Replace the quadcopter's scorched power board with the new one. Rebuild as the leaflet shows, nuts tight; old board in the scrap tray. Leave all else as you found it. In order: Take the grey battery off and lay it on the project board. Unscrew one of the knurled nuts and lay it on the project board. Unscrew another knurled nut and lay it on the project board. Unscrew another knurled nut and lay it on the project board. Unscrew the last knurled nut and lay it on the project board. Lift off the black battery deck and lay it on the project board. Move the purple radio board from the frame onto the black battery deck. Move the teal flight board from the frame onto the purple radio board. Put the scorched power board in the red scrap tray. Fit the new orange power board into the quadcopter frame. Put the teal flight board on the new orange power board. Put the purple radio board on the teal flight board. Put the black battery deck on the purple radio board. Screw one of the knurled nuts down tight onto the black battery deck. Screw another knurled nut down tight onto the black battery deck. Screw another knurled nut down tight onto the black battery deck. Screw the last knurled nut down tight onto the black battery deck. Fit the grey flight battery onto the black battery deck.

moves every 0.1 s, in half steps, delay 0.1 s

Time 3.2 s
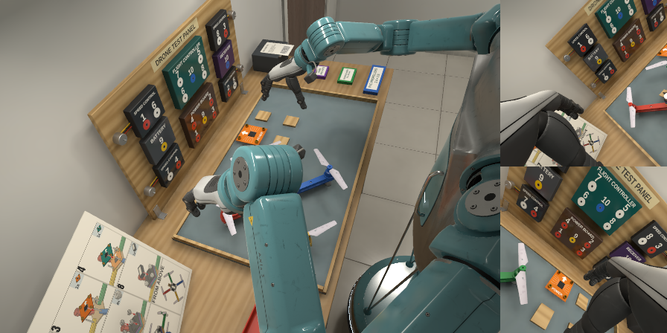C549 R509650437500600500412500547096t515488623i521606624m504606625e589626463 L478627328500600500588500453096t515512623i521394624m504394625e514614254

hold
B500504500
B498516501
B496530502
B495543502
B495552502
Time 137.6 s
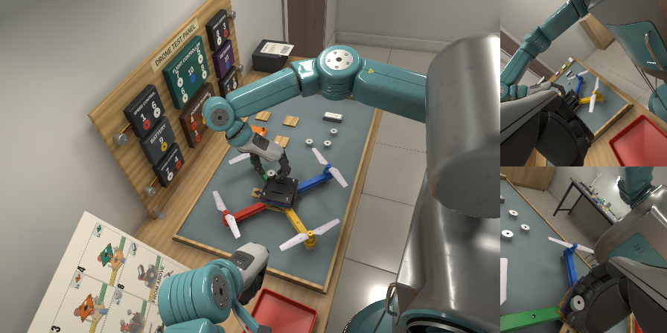C549 R497669389500600500587500451030t515524624i523569625m506569625e541613413 L490649307500600500462500408000t521456580i517453624m506457574e490607216

R500498503500614500500e564496577
R502500501500612500500
R503500500500612500500e586484575
R503498500499614502500
R503498500499614502500e589472556
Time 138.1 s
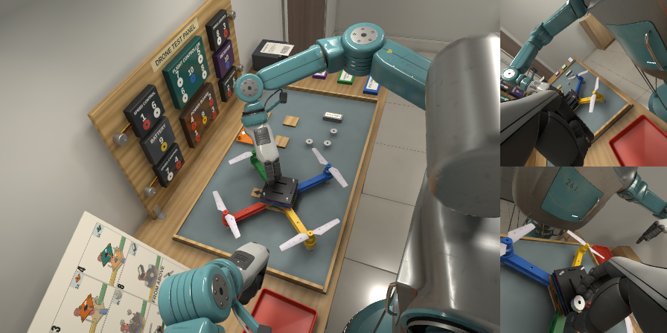C549 R497669389501600501510501401030t515524624i523569625m506569625e555612429 L490649307500600500462500408000t521456580i517453624m506457574e490607215

R501500498499610502500e580458538
R501500498499598502500
R501498498499584502500e541434503
R501500498499574502500
R500498497499560502500
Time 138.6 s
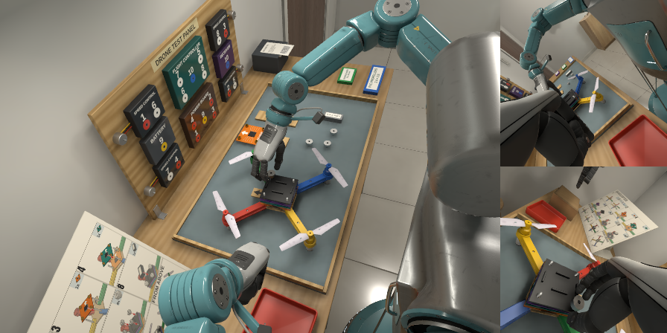C549 R498669389500600500423501436030t515524624i523569625m506569625e574595436 L490649307500600500462500408000t521456580i517453624m506457574e490607215

R500498497500548500500e492420457
R500500500500542500500
R503500500500540500500e484430445
R504498498498540499500e492468472
R503502497500548497500e500516513
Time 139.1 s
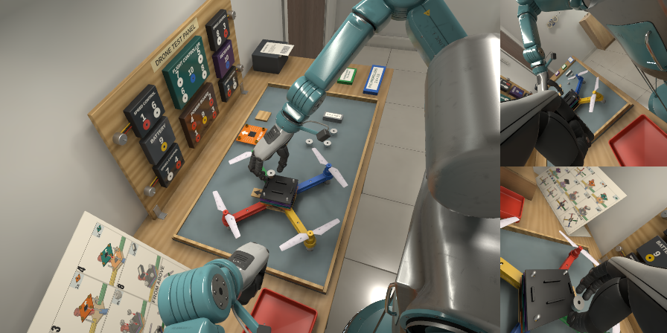C549 R498669389500600500405500467030t515524624i523569625m506569625e572579425 L490649306500600500462500408000t521456580i517453624m506457574e490607216

R497502500500570500500e498554537
R494498501500588503500e479554525
R496496499500600503500e452532491
R497498500500608500500
R498500499500612500500e420496436
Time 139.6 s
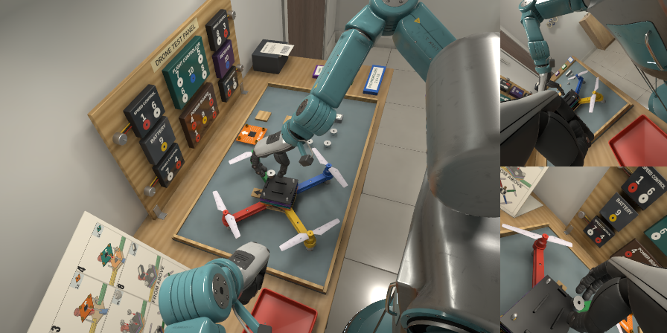C549 R498669388500600499408501540030t515524624i523569625m506569625e567587428 L490649307500600500462500408000t521456580i517453624m506457574e490607216

R498502499503614500500t500502500m501498500
R500504500501614498500t500504500i500494500m501495500e425504424
R500504500501614498500i500491500e435528443
R498504499501614498500t500504500m500495500
R500506500501608498500t500503500i500497500m500495500
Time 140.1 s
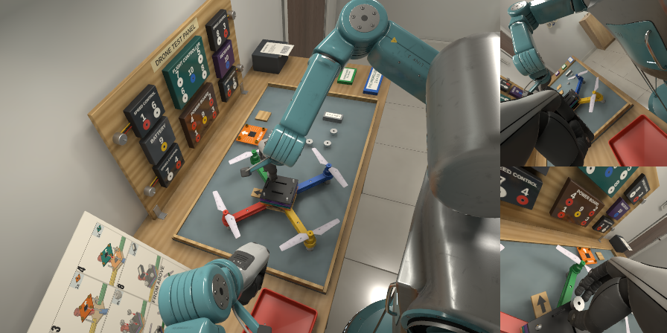C549 R497669389500600500501500600020t515528624i524562625m507564625e544592409 L490649307500600500462500408000t521456580i517453624m506457574e490607216

R501502498500574500500t500503500i500503500
R501500498500528500500t500503500
R500500500500468500500t501504500m499499499
R500500500500416500500i500497500m499497499
R500500500500392500500t501507498i500494499m499495498e546472548
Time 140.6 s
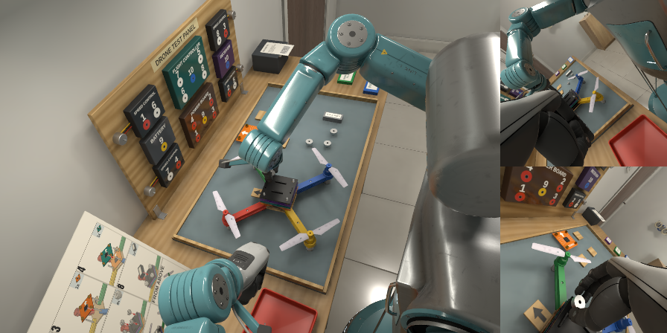C549 R497670388501600500504500600017t516531624i524565625m506562625e544594409 L490649306500600500462500408000t521456580i517453624m506457574e490607216

R502500501500386500500t500510497i499493499m500493498
R500500500499386502500e565484565
R500498500499388502500t500511497i499494499m500494498
R502498501500388500500e580504570
R502500501500390500500t499510497
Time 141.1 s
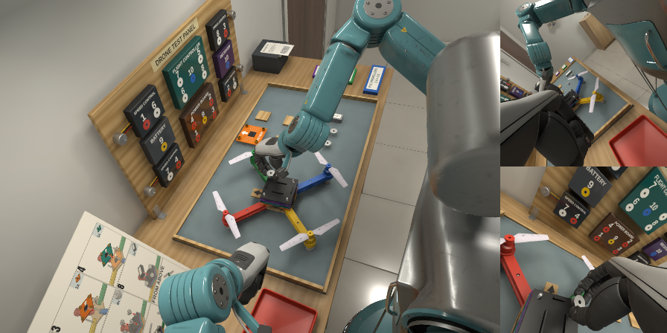C549 R498670389500600500415500553014t516532624i524562626m506560625e562591426 L490649307500600500462500408000t521456580i517453624m506457574e490607215

R502500501500400500500i499494498e570516551
R502500501498410499500
R502500501498418499500
R502500501498428499500e524496509
R499500502500436500500e514512512
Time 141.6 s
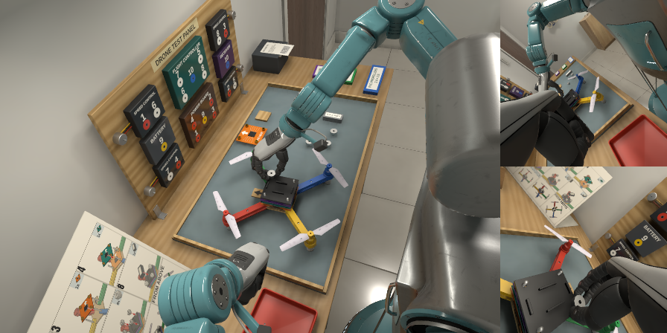C549 R498670389501600500404501474013t516533624i524562625m506560625e575593435 L490649307500600500462500408000t521456580i517453624m506457574e490607215

R497498500499440502500e509550523
R497500500499436502500t498508497m500496498e503586528
R499500502500428500500t498508498i499496499m500497499e490600521
R499500502500422500500e478592508
R499500504500412500500t498509498i499495499
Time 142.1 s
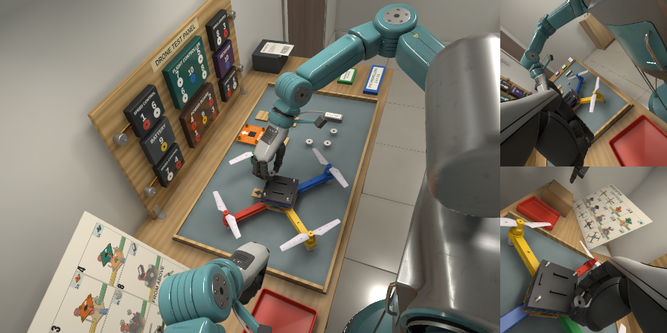C549 R498670389500600500437500422014t515532624i524562625m506560625e574613440 L490649306500600500462500408000t521456580i517453624m506457574e490607215

R497500503501398498500t499510497i499494498m500496498
R497500500501388498500t499510497i499493498m500495498
R498500499500386500500
R498500499500386500500i499494498e412504431
R498500499502386501500e414486423
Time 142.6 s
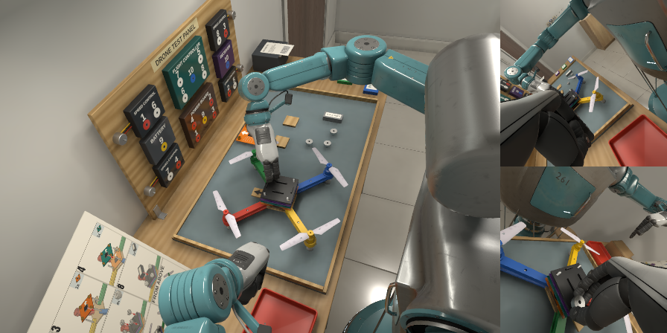C549 R497670389500600499521499402014t515533624i524562625m506560625e559621432 L490649307500600500462500408000t521456580i517453624m506457574e490607216

R498500499503386500500
R498500499503384500500e430486418
R500500497503384500500e445474425
R500500497504386501500e463460438
R498498499504416501500
